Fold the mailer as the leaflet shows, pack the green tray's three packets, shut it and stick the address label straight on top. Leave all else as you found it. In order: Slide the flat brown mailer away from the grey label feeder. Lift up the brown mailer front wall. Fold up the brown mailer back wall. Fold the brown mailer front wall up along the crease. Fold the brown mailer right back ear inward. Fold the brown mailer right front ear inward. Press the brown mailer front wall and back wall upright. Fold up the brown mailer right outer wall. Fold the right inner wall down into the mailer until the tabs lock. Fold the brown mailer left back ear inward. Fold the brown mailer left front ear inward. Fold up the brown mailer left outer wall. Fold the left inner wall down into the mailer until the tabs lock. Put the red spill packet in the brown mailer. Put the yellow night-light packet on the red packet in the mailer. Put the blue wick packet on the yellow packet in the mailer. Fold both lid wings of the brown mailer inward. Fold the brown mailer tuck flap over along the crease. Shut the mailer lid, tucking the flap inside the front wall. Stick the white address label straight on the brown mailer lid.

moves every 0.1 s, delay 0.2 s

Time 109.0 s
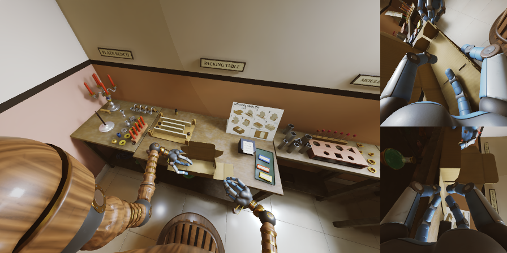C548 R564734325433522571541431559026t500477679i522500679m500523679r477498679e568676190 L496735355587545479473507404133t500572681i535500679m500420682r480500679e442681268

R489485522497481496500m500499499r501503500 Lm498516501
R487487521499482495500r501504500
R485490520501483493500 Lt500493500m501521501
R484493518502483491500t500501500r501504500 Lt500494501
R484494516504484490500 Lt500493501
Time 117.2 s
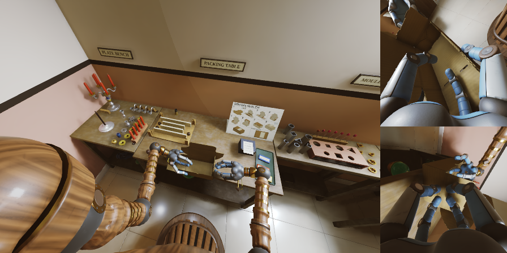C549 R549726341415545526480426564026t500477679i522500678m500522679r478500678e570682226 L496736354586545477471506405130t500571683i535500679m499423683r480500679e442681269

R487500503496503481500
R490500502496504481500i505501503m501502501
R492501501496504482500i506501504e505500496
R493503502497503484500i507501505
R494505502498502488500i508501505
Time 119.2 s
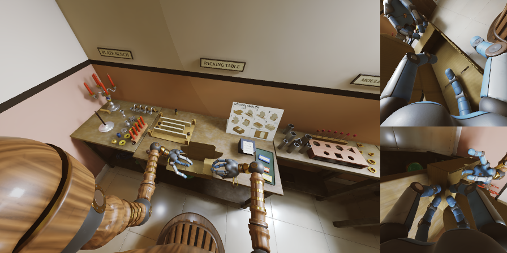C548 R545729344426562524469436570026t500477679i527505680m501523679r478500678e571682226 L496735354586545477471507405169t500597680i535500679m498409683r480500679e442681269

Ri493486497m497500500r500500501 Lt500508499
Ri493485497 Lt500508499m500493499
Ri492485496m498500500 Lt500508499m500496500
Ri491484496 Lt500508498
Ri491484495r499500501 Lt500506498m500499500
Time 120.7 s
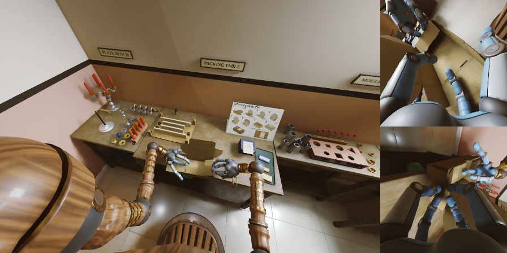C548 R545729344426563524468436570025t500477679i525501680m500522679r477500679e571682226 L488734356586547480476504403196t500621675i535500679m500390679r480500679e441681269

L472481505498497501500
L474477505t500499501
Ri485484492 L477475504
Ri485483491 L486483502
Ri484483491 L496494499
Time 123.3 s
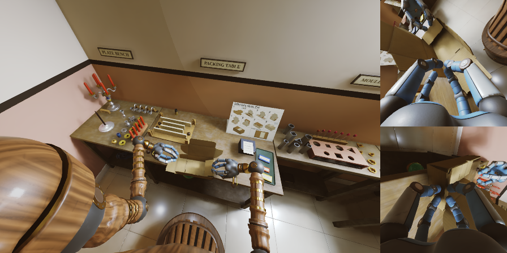C548 R545729344426563524468436570025t500477679i525500680m500522679r477499679e571682226 L471721359584551484477506403023t500515679i515500679m500472680r485500679e438680270

L511499495515508503500t500501500i500500501m500505499r501500500
Ri476484485 L511499495515508504500t500501501i501500501r499500501
L510499495515508504500t500501501r498500501
L510499494515508503500
L511499494515508503500
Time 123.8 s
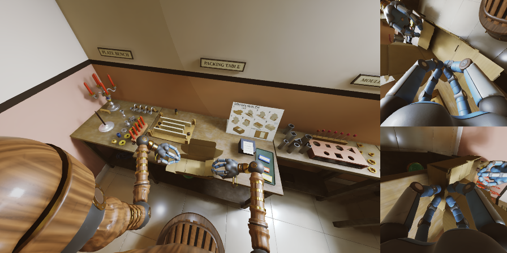C548 R545729344426563524468436570025t500477679i524500679m500522679r477500679e571682226 L476721357578561487461531413012t500515679i514500679m500484679r486500679e443681264

Ri475484484 L512499494515508504500
Rr501500500 L512499495515508504500
L514499494514508505500
L516499494514508506500
Ri474485484r501501500 L520499493514507507500e515499483
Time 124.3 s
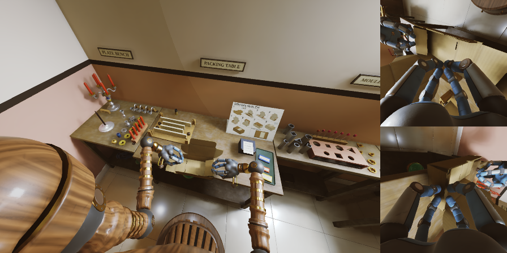C548 R545729344426563524468436570025t500477679i524500679m500522679r477500679e571682226 L482721355571570494446550432010t500515679i514500679m500485679r485500679e449682256

L529499493512505509500
Ri474485483 L537498493509502512500
L544498493506500514500
Ri473485483 L543497494504498514500
Rr501501499 L527498496503498509500
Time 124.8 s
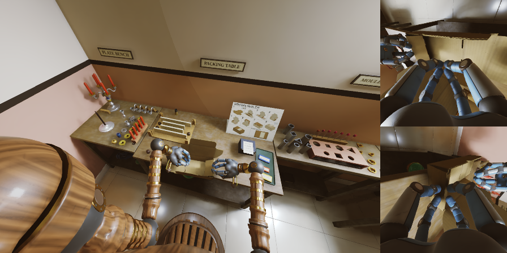C548 R545729344426563524468436570025t500477679i524500679m500522679r477500679e570682226 L497721353557582504430550449010t500515679i514500679m500485678r485500679e455682247

L508499498
Ri473485482
hold
hold
Ri472486482
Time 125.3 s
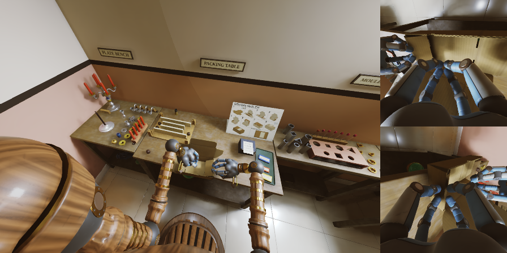C548 R545729344426563524468436570025t500477679i524500679m500522679r477500679e570682226 L507721352547588507426544449010t500515679i515500679m500485678r485500679e455681246

hold
L499501499
hold
hold
hold
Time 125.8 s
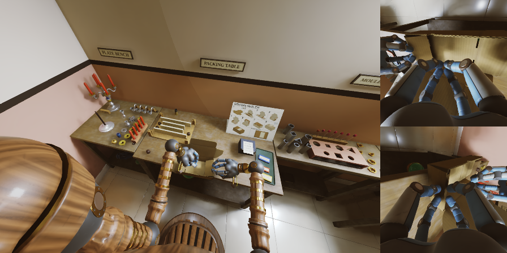C548 R545729344426563524468436570025t500477679i524500679m500522679r477500679e570682226 L507722352547588507426544449010t500515679i515500679m500485678r485500679e455681246

L513500497496499501500
Ri471486482 L526501495492499501500
L530503494493499500500
Ri471486481r501502500 L530504494496499498500
L528505493498500496500
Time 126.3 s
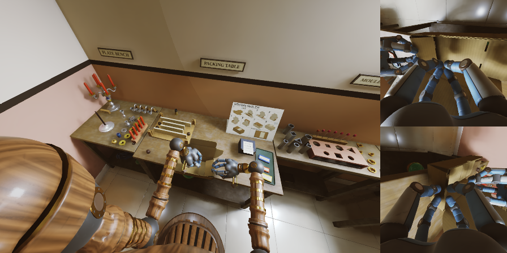C548 R545729344426563524468436570025t500477679i524500679m500522679r477500679e570682226 L516722350547588501427539445010t500515679i515500679m500485678r485500679e453682252

L524508494499501495500
Rr502502500 L515515496500500496500
Ri471487481 L507520498500500496500
L503521499499500494500
L502519499499501493500
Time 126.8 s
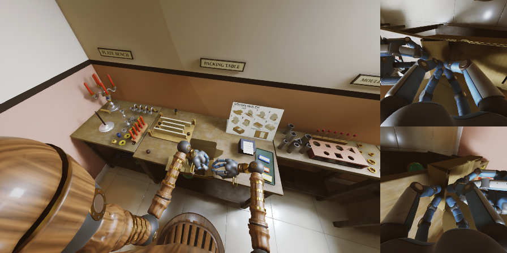C548 R545729344426563524468436570025t500477679i524500679m500522679r477500679e570682226 L527729348553585498429543444010t500515679i515500679m500485678r485500679e453682253

Rt500500499i470487480 L503517498499501492500
R499504498 L504516499499500492500
R498502498500499500500 L504514499499500493500
R497499498500498500500t500501500i474487483r502502499 L505511499499500493500
R497497498500498500500t500502500r503502498 L505509499499500494500i502501501
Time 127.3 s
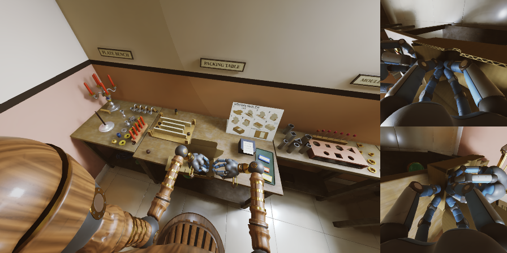C548 R545729344427564524468436570027t500476679i520499677m500522679r476500680e571682226 L529738348564577496435551444010t500515679i513499678m500486678r485500679e453682251

R497496497500498500500i478488485 L505507498499500495500
R498497497t500504499i479489486r504503498 L506504497m500499501
Rt500506498i480490486 L507501497500501499500t500502501
Ri482490487 L509500497500501499500i502500501
Rt500508497i483491487r504505498 L509499497t500504502i503500501
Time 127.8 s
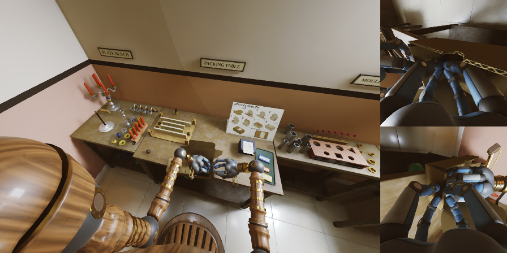C548 R545727343427565522465437570029t500473680i517497677m500522679r476498679e570682226 L533741347570572494439555443007t500512678i514500679m500486678r485500679e453682252

Ri484491488 L510499497500500499500t500504502
Rt500509497i485492489 L510499496i504498502m501496502
Rt500510496i486492490r504506499 L508500496i505497502m502495502
Rt500510496i487492491 L505500497t500503502i505496503m502494503
Rt500511495i488492492r505506499
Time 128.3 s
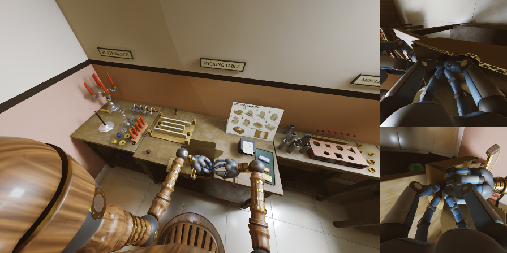C548 R545727342427565522465437570029t500474681i517498676m500522679r476498679e570682226 L536740347570571494439556443007t500514679i513502678m499488677r485500679e453682252

Rt500511495i489492492r505506498 Li505496503m503494503
Ri490492493r505506498 Lt500504501i506496502m503493503
Rt500510495i491492494r505506498 Li505496502
Ri492492494 Li505496502
R497499500500499501500t500508497i495496498m500497500r506503498 Lm503493503
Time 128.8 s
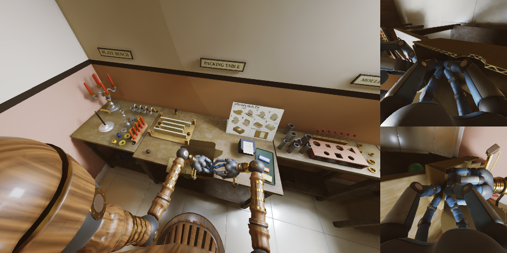C548 R545727342427565522465437570025t500477679i517499676m500522679r477500679e570682226 L536740347571571494440556443009t500514678i514501678m499487678r485500679e453682252

R499499500495500498500t500505498i498499499m500494497r507501497 L504500497t500504502
R501498499491501495500t500514492i483500490m500478487r523500487 L505500497
R500498499493500496500t500523485i469501479m500466476r536500475 L504500498
Rt500524484i466500474m500467475r536501473 Li505497503m503493503
R498503499t500519487r528503479 Lt500504502
R498507499500500500500i469498476r527503480
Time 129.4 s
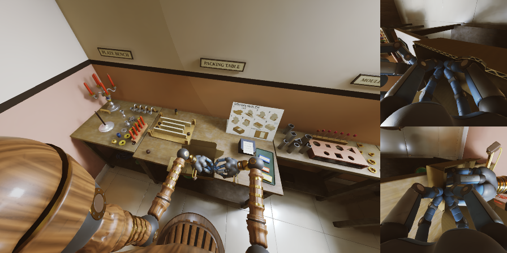C548 R546727342431571516462446575006t500488674i513502675m502513675r489497672e568682230 L537740346571571494440556443011t500515678i515500679m501485679r485500679e453682252

R498510500t500516489i470497477m498471477r524500482 Lm501497502
R499513500t500513492i474496480m499474481r520500486 Lt500503502m500500501
R499516500t500509495i478496485m499479485r515499491
R499519500t500505498i483496489m498483489r510499495 Li506497502m501500500
R498519500t500501500i488496493m498488493r505498499 Lm501501499
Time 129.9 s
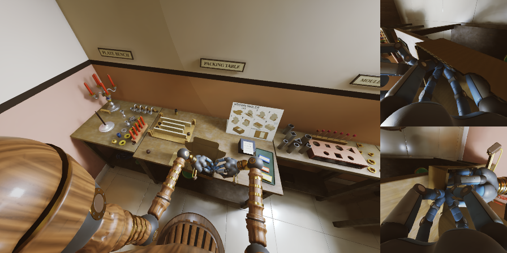C548 R546728343430570516463445575002t500491672i513504675m502512674r493501670e568682231 L538741347571571494439556443014t500515679i514500679m501482681r485500679e453682254

Rt500497502i493495496m497493497r499498503
R497512498t500493504i498495499m497498500r493497506 Lm500501499
R496506498t500494503i498494500m496499500r491497507 Lt500504502i507498503m499501499
R495498498t500497502m496497499 Lm499501499
R495494498 Lm499501500
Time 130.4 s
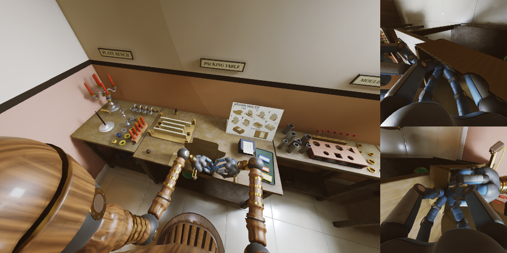C548 R547729343430569517463445575011t500486675i517506676m504516676r496503668e568682231 L538740347570571494439556443011t500515679i514499678m501484679r485500679e453682254

R496495498i496496498m498497499r492499506
Rt500502499i496498498m499497499r495501504
Rt500503499i496499499m500496499r497501503 Li507497504
Ri496500499m500496498r499501502
R498501499t500504498i495500497m500494497r501501501
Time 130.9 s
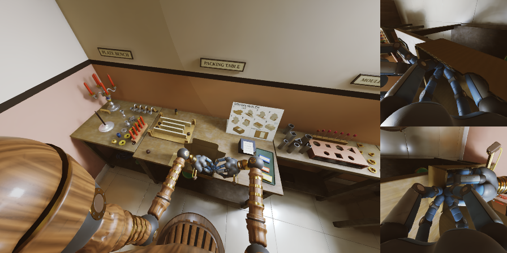C548 R546727342431571516462446576009t500484677i513500675m500513676r491499672e568682230 L537740346571571494439556443010t500515679i514500678m500485679r485500679e453682253

R499501498500498500500t500503499i497500498m500496498r499501502 L503501496501498500500
R501501497500496500500t500499501i502500501m500501501r494501504 L504501494501496500500e508499487
R501501498500496500500 L504501494500496500500t500503502i508497503
hold
Rt500498501i505500503m500504502r489501507
